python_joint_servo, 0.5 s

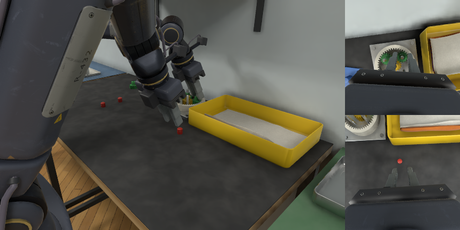R joints 7 21 36 116 -60 48 -115, 458 -115 880, 42 0 -91, 0 -100 0, 27. L joints -6 62 42 60 -67 64 -145, 663 -24 871, 40 -11 -91, -27 -96 0, 27. Torso joints 388. Base. Camera 60 -515 1144, 64 65 -41, 71 -71 -1
right.servo_j([0.116, 0.366, 0.628, 2.028, -1.048, 0.831, -2.015])
right.gripper.move(0.027)
left.servo_j([-0.101, 1.079, 0.740, 1.040, -1.173, 1.123, -2.539])
left.gripper.move(0.027)
torso.move(0.388)
base.move(0.000, 0.000, 0.000)

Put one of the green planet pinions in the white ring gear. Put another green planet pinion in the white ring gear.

left.servo_j([-0.112, 1.040, 0.752, 1.032, -1.147, 1.165, -2.554])
